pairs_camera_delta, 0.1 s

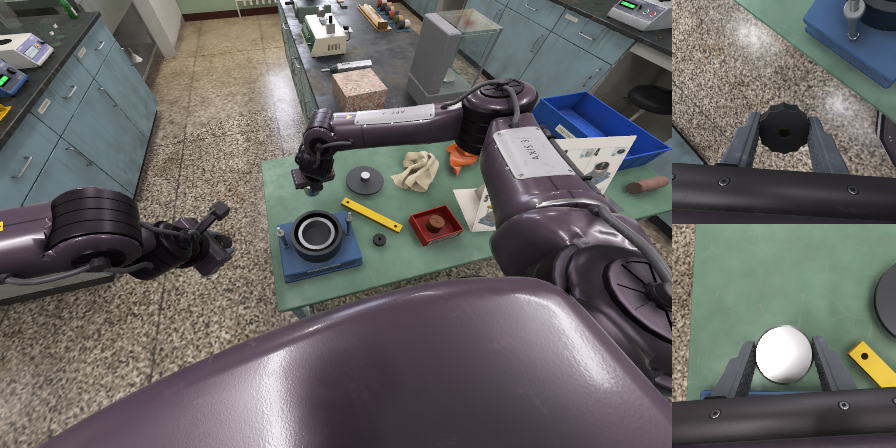R -79 -130 711, -16 5 99, 95 -28 17, 51. L -269 47 526, -7 5 100, 68 73 1, 42. Base. Head -20 59. Camera 695, 0 -51 -86

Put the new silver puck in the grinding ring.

R: position x=+6 y=+22 z=-49 rotation rx=+0.4 ry=-1.2 rz=-2.2 grip=-10 | L: position x=+0 y=+0 z=+0 grip=-9 | base forward=+0 left=+0 turn_left=+0.0
